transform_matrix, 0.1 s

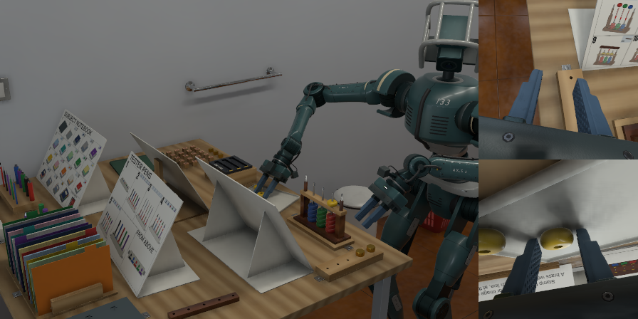R 563 -352 21, 70 7 -71, -10 99 0, 40. L 651 243 198, 68 -23 -70, -31 -95 1, 35. Base. Camera 1760 1275 994, -52 -77 -38, -83 56 -1
right matrix: -0.705 -0.100 0.702 0.563 -0.068 0.995 0.074 -0.352 -0.706 0.004 -0.708 0.021; gripper: 0.040
left matrix: 0.667 -0.310 0.677 0.651 -0.211 -0.951 -0.227 0.243 0.714 0.008 -0.700 0.198; gripper: 0.035
base: 0.000 0.000 0.000

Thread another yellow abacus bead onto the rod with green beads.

right matrix: -0.710 -0.101 0.697 0.563 -0.072 0.995 0.070 -0.352 -0.701 0.000 -0.714 0.021; gripper: 0.025
left matrix: 0.667 -0.310 0.678 0.651 -0.211 -0.951 -0.227 0.243 0.715 0.009 -0.700 0.198
